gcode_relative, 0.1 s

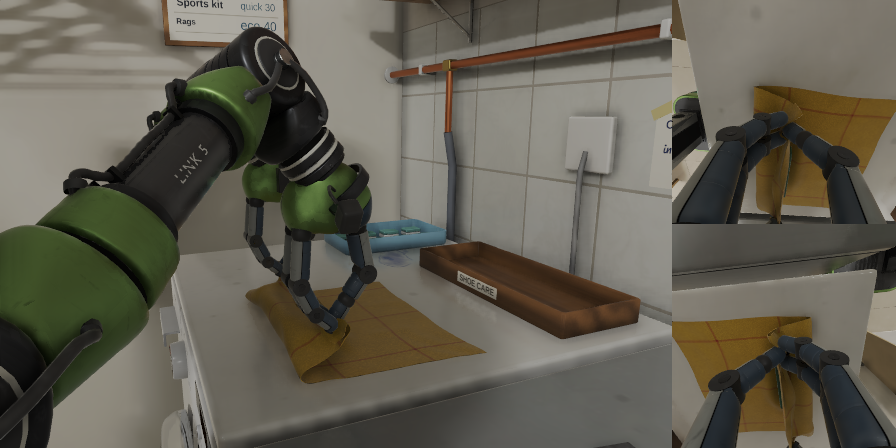R 528 225 61, 0 0 -100, -100 1 0, 0, tips 0 -7 145, 12 2 147, -12 2 146. L 529 421 61, -1 -1 -100, 100 -1 -1, 0, tips 0 7 145, 12 -4 147, -12 -3 147. Base. Camera 363 -229 257, 35 91 -21, 93 -36 -1

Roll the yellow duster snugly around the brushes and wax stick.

G4 P0
